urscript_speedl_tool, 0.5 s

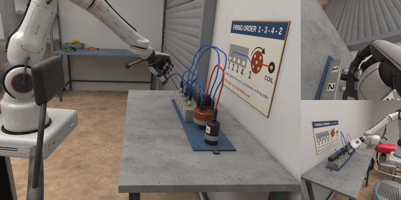R 104 315 1214, 58 82 2, 16 -13 98, 0, tips 24 50 155, 29 79 156, 9 64 89, -15 61 79, -31 60 72. Base. Camera 474, 1 33 94, 100 -4 0

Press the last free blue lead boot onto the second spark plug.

speedl(in_tool([-0.055, 0.018, 0.026, -0.03, -0.34, -0.07]), a=5)
rq_move(255)
set_thumb([-0.001, -0.015, 0.008])
set_index([-0.002, 0.013, 0.009])
set_middle([0.000, 0.000, -0.002])
set_ring([0.000, 0.000, 0.000])
set_little([0.000, 0.000, 0.000])
set_base([0.000, 0.000, 0.000])
